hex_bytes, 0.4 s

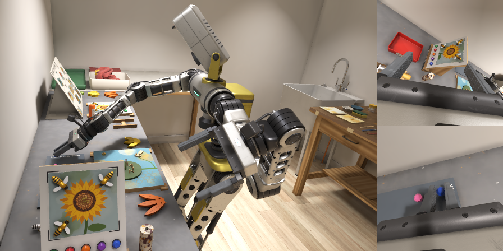R -476 615 1010, -76 58 -27, -34 0 94, 18. L 45 309 493, -85 51 -12, -36 -41 84, 110. Base. Camera 660, 5 39 92, 99 -12 0

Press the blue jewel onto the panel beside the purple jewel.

795B6752D6387FC955FFD800800800800800800000800800800
